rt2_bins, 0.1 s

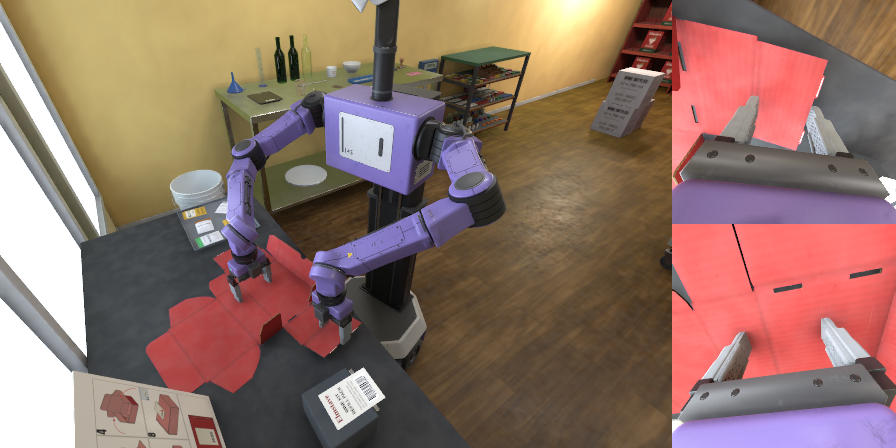R 561 -74 15, 0 0 -100, -100 6 0, 94. L 528 217 34, 0 4 -100, 6 100 4, 65. Base. Camera 909 562 763, -60 -52 -61, -65 76 -2

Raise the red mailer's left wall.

0 128 128 128 128 128 128 0 128 123 136 116 130 128 82 128 128 128
